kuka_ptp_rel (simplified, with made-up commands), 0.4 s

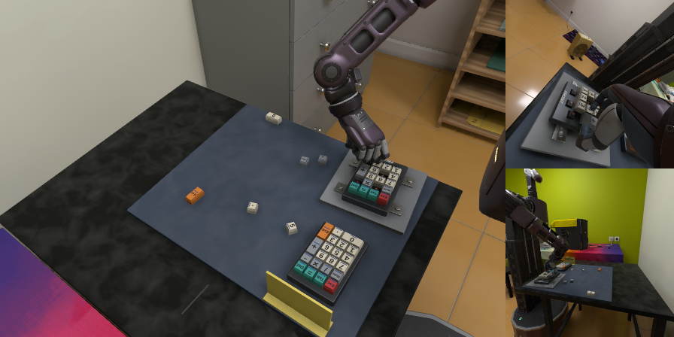R joints 73 49 -119 93 108 -71 -133, 317 -237 73, 0 0 -100, -98 21 0, 17, tips 14 19 91, 14 62 93, 5 37 62, -8 33 56, -18 33 50. Torso joints 657. Base. Camera 151 353 665, 43 -54 -72, -82 -56 -6

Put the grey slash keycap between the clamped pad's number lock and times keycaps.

PTP_REL {A1 -4.51, A2 -3.51, A3 5.92, A4 -17.31, A5 15.65, A6 6.56, A7 8.88}
GRIP(16.1)
SET_index({index_x -0.3, index_y -1.0, index_z -0.2})
SET_torso({t1 -1.1})
